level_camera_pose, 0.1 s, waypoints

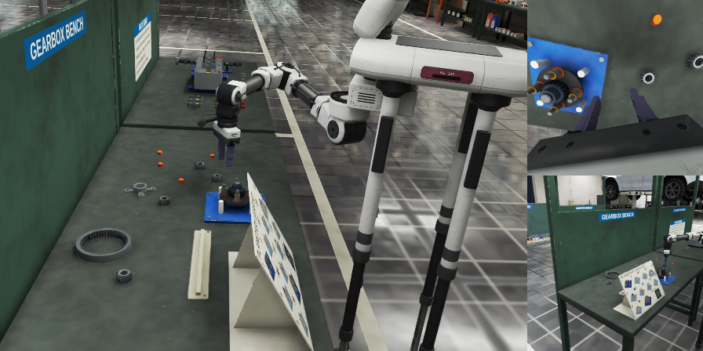R -81 666 1605, 0 100 0, -48 0 87, 52. Base. Camera 786, 3 41 91, 100 -7 0
R480667651500600500452500587052 B500500500

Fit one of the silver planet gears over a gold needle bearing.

R475670665500600500458500591052 B500499500
